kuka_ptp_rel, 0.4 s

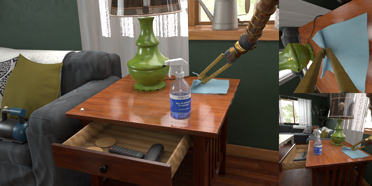R joints -23 63 69 64 52 -25, 1004 660 674, -6 74 -67, 6 -67 -74, 3. Camera -645 274 1188, 85 41 -33, 41 -91 -7

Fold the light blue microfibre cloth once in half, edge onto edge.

PTP_REL {A1 3.77, A2 -0.34, A3 3.21, A4 4.20, A5 3.55, A6 -7.24}
GRIP(0.0)
